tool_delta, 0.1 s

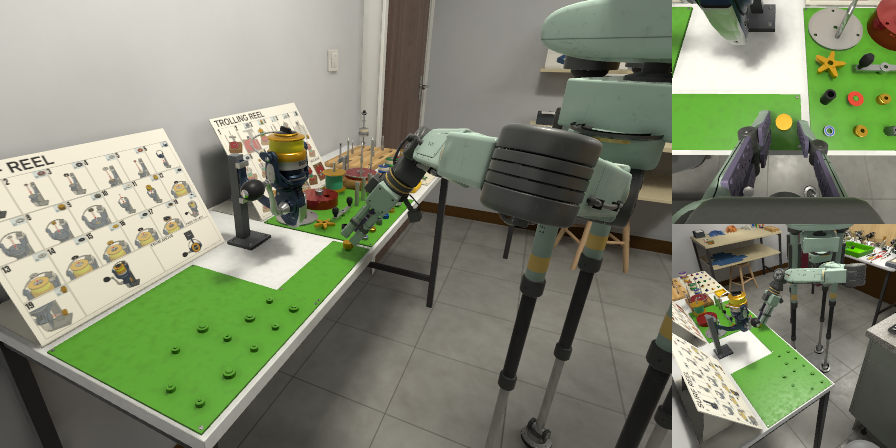R 49 375 810, -51 82 26, 45 0 89, 34. Base. Camera 431, 0 41 91, 100 -1 0

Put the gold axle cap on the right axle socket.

R500500502 B500500500
